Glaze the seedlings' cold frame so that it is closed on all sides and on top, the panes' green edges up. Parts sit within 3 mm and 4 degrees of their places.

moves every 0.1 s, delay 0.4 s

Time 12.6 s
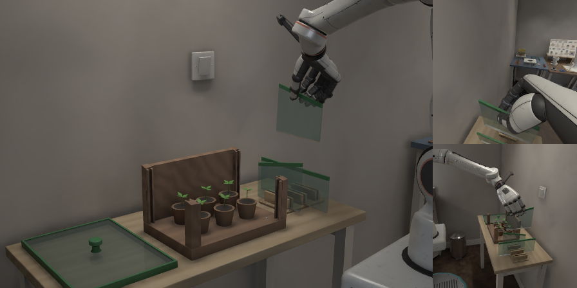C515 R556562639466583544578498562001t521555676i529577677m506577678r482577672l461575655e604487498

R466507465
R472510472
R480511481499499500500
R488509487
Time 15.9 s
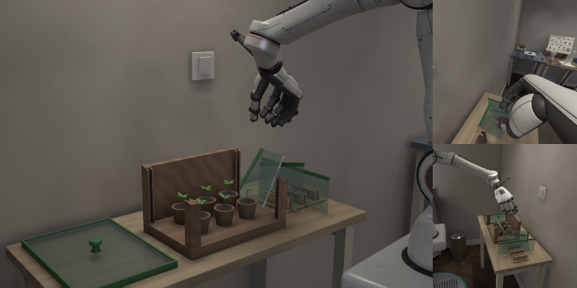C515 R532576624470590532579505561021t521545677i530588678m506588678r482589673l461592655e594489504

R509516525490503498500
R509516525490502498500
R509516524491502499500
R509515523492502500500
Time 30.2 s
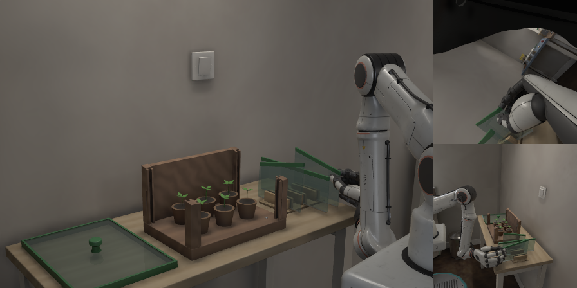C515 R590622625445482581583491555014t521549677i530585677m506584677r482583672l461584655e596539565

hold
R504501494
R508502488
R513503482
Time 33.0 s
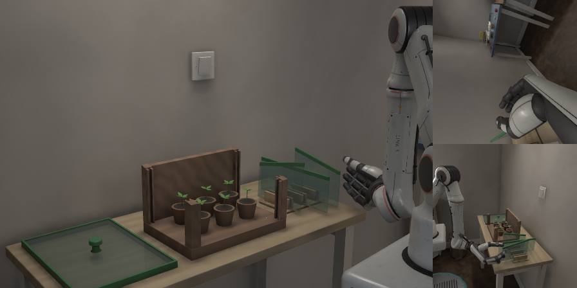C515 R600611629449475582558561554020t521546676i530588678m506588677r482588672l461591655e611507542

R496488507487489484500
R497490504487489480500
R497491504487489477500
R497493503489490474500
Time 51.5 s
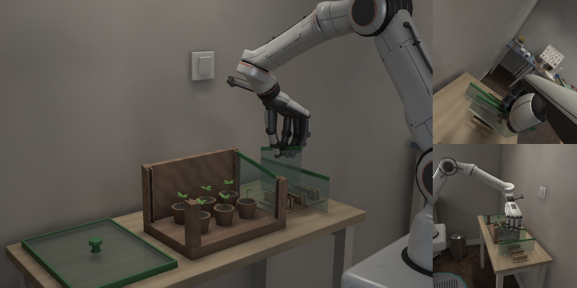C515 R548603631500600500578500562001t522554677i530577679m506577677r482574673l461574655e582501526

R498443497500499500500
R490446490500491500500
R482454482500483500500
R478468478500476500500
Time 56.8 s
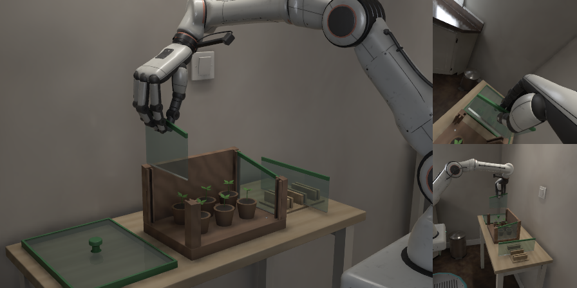C515 R469569563499600497427497432001t522554677i529577678m506577678r482574673l461574655e568506523

R501505499
R501505499
R502504500
R502504500
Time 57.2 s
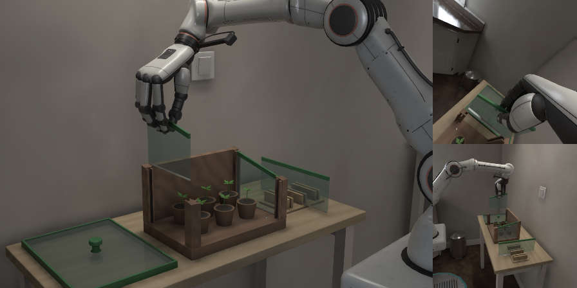C515 R470570563499600497428497431001t522554677i529577678m506577678r482574673l461574655e569506523

R501504500
R501505500t499515495m501500500
R501505500
R501506501
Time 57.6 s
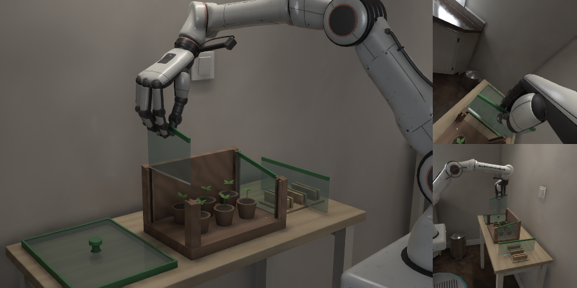C515 R470572563499600497428497431001t522554677i529577678m506577678r482574673l461574655e569506523

R501499500
R501498501
hold
hold
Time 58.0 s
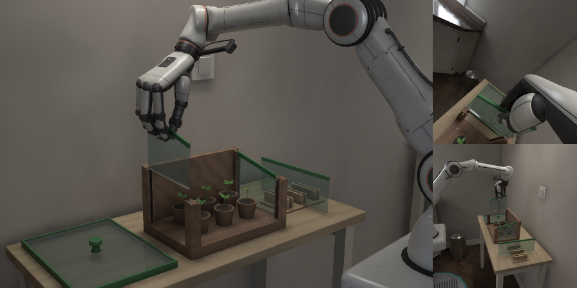C515 R470574563499600497428497431001t522555677i529578679m507577678r482574672l461574655e569506523

hold
hold
hold
R501500501
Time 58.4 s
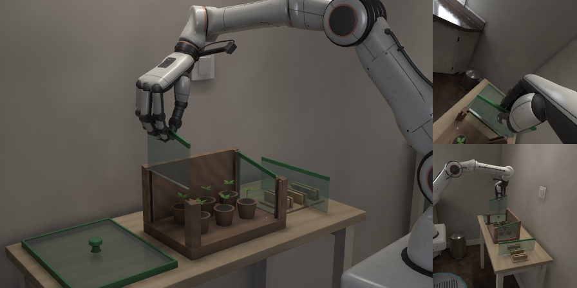C515 R470574563499600497428497431001t521555676i529578679m507577678r482574673l461574655e568506523

R501503501499500500500t499514495i500489496m499499500r501496498
R501505501
R500505501499500500500
R500504501499500500500
R501504501499500499500
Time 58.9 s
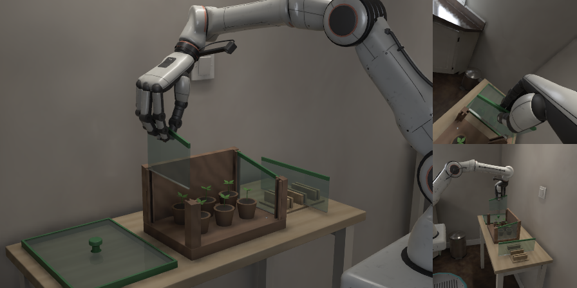C515 R470574563499600497428497431001t521555676i529578679m507577678r482574673l461574655e568507524

R501504501
R501503500
hold
hold
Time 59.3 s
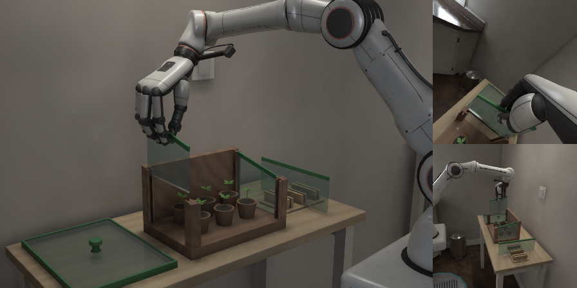C515 R470577564500600495428496431001t522555676i530577679m506577678r482574673l461574655e567508525

hold
hold
R501498501499500500500
hold
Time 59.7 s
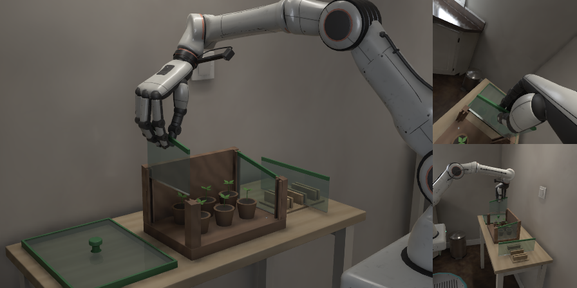C515 R470578564501600494428496431001t522555676i530577679m506577678r482574673l461574655e567508525

R501501501499500500500
R501503500
R501504501
R501504500
R501505500
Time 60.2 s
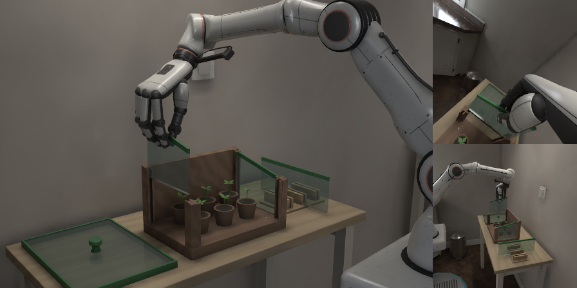C515 R469579564501600493428496431001t522555676i530577679m506577678r483574673l461574655e566509526

R501505500
R502505500
R502504500
R501503500
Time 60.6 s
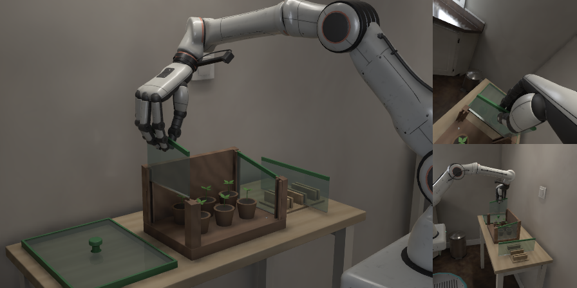C515 R469581564501600493428496431001t522555676i530577679m506577678r482574673l461574655e566510526

hold
hold
hold
R502507499
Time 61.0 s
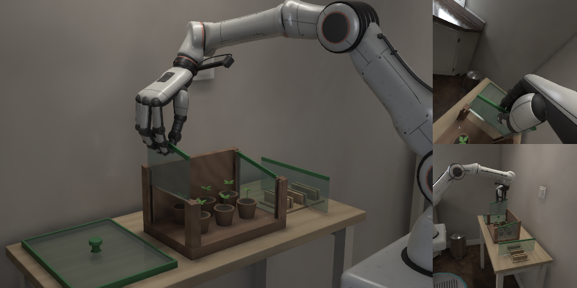C515 R469583564501600493428496431001t522555676i530577679m506577678r483574673l461574655e566510526

R502517498
R501527499
R501532500501500500500
R501535499
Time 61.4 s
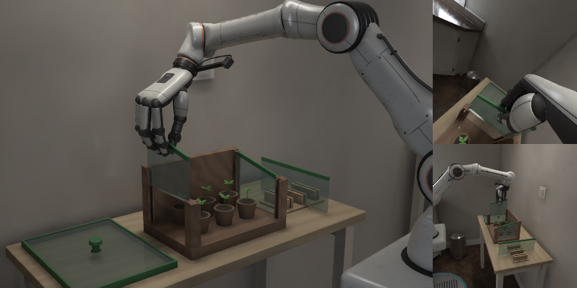C515 R469584564501600493428496431001t522555676i530577679m506577678r483574673l461574655e566510526

R501533499500500500500
R501527500
R502521500
R502514500m500498499r500497499
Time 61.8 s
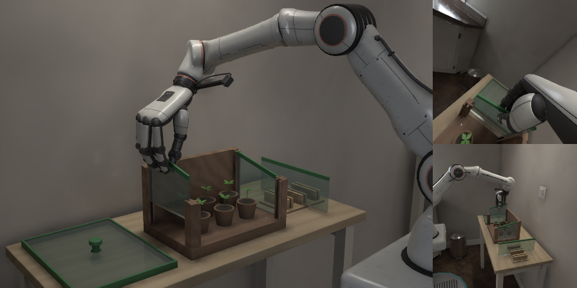C515 R469598564501600493428496431001t522555676i530577679m506577678r483574672l461574655e564512527

R502509500t500510497i499492497m500499499r500498499
R501504500t500504499i500497499r500499500
Rt500499500i500501500m500501500r500501500l500501500
Rt500499500i500501500m500502501l500502500
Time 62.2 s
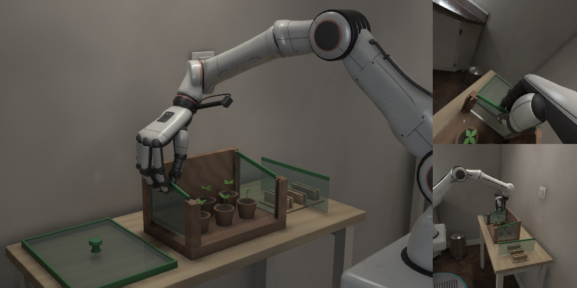C515 R470609564501600493428496431001t522555676i530577679m506577678r482574673l461574655e563514529

Rt500498500i500502500m500503501r500502500l500503500
Rt500498500i500502500m500503500r500503500l500503500
Rt500495500i500506500m500506500r500507500l500507500
Rt500497500i500505500r500509500l500509500
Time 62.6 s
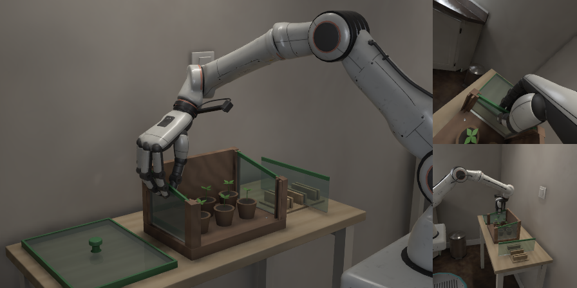C515 R469610564501600493428496431004t522553677i530579679m506578678r482575673l461575655e562514529

Ri500503500m500503500l500509500
hold
hold
hold
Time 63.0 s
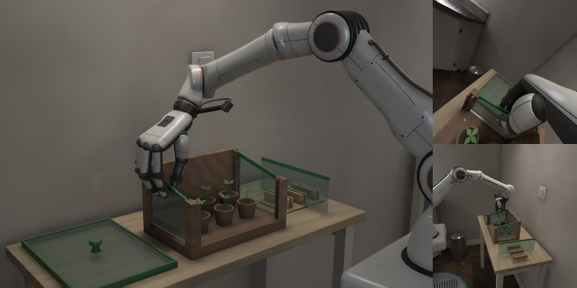C515 R469610564501600493428496431013t522549677i530584679m506584678r482582673l461583655e562514529

R501491500t500499500m500501500r500501500l500501500
R502481500t499497500i500503500m500503500r500503500l500503500
R502467500m500503500r500503500
R502458500500501500500
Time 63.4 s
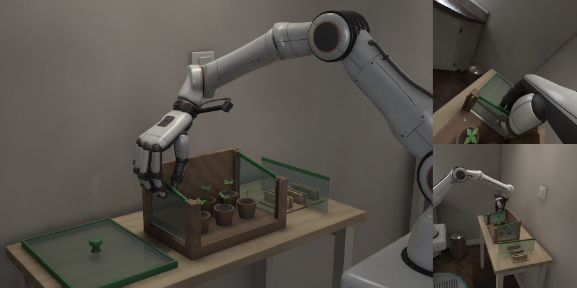C515 R469610564501600493428496431014t522549677i530585679m506584678r482585673l461588655e562514529

R507450505499507499500t500499500
R515450512498515498500
R524464521498523498500
R530483526497529498500
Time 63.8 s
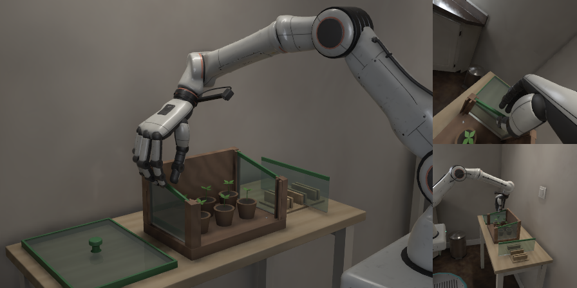C515 R470597564501600493427496431020t521546677i530588679m505587678r482588673l461591655e565511527

R532496527496530498500
R532499527496531499500
R531500526497531499500
R532501527497531499500
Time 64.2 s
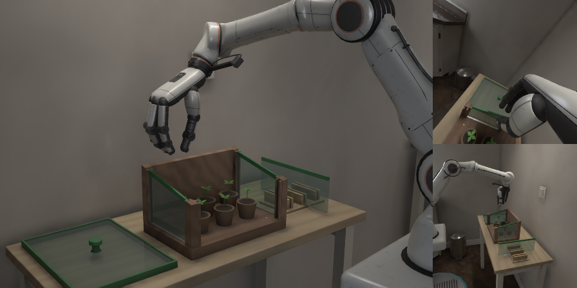C515 R480582573501599489407497464020t521546677i530588679m505587678r482588673l461591655e576502523

R532501527497530500500
R532501526497530500500
R533501526497531500500
R532501525497531501500
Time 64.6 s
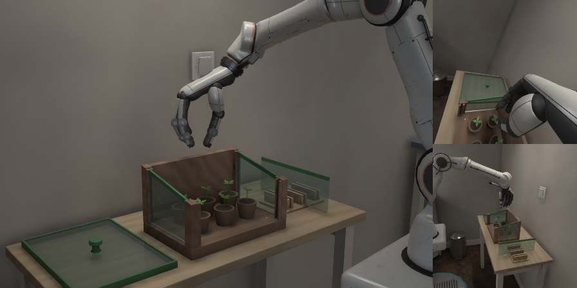C515 R492582583496599483400497504020t521546677i530588679m505587678r482588673l461591655e588495517

R532501525498530501500
R532501525498530501500
R532501525498531502500
R532501525498531502500
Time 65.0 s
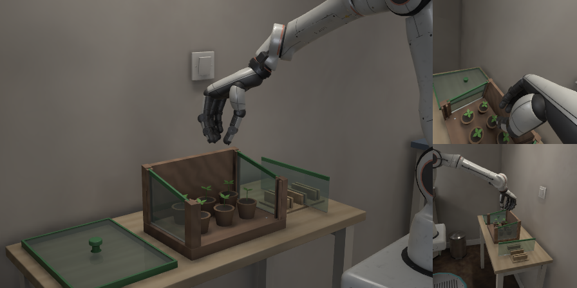C515 R505583594487597481413498549020t521546677i530588679m505587678r482588673l461591655e596491510

R532501524498530502500
R530501523499529502500
R527501521500527502500
R524500519500524502500
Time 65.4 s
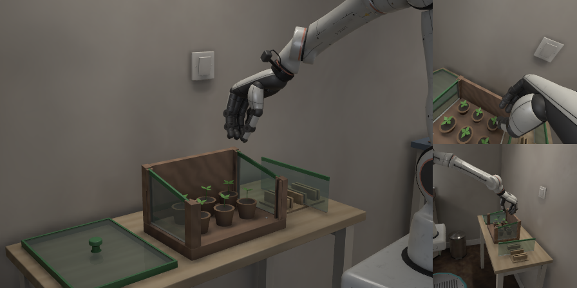C515 R519583605475596485444498583020t521546677i530588679m505587678r482588673l461591655e602488503

R522501516500521501500
R521501516500521501500
R520501515500521501500
R520501515500520501500
